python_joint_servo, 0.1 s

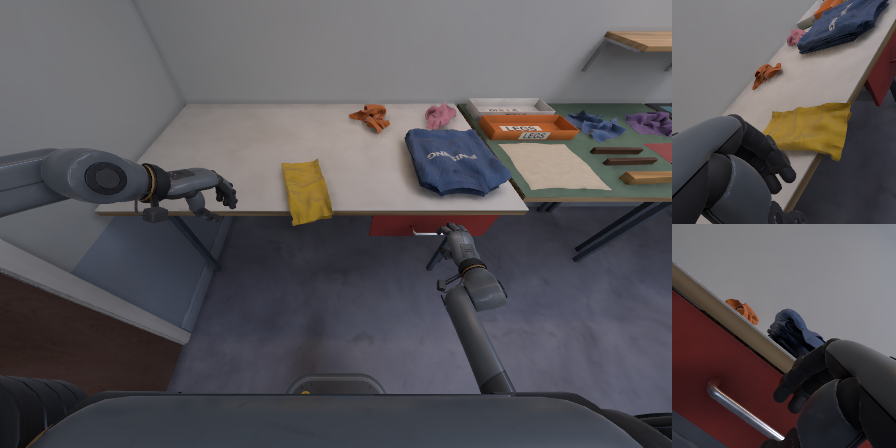R joints -19 17 -4 100 -13 -4 29, 541 -342 748, 64 -1 -77, 77 0 64, 35, tips 17 21 123, 26 73 124, 6 73 124, -15 73 121. L joints 92 113 -106 123 -72 27 167, 476 261 970, 10 -6 -99, -86 50 -11, 26, tips 17 -25 123, 25 -68 125, 6 -68 124, -14 -68 121. Torso joints 610. Base. Head 0 52. Camera 126 0 1359, 62 0 -78, 0 -100 0
right.servo_j([-0.329, 0.297, -0.075, 1.754, -0.230, -0.076, 0.506])
right.gripper.move(0.035)
right.move_thumb(0.017, 0.021, 0.123)
right.move_index(0.026, 0.073, 0.124)
right.move_middle(0.006, 0.073, 0.124)
right.move_ring(-0.015, 0.073, 0.121)
left.servo_j([1.598, 1.979, -1.852, 2.150, -1.262, 0.478, 2.908])
left.gripper.move(0.026)
left.move_thumb(0.017, -0.025, 0.123)
left.move_index(0.025, -0.068, 0.125)
left.move_middle(0.006, -0.068, 0.124)
left.move_ring(-0.014, -0.068, 0.121)
torso.move(0.610)
base.move(0.000, 0.000, 0.000)
head.move(0.002, 0.901)

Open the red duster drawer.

right.servo_j([-0.281, 0.288, -0.081, 1.711, -0.229, -0.092, 0.500])
right.gripper.move(0.027)
right.move_thumb(0.017, 0.025, 0.123)
right.move_index(0.026, 0.069, 0.124)
right.move_middle(0.006, 0.068, 0.124)
right.move_ring(-0.015, 0.069, 0.121)
left.servo_j([1.598, 1.977, -1.852, 2.148, -1.262, 0.478, 2.908])
left.move_thumb(0.017, -0.025, 0.124)
left.move_index(0.026, -0.068, 0.125)
left.move_middle(0.006, -0.069, 0.124)
left.move_ring(-0.015, -0.068, 0.121)
head.move(0.004, 0.900)
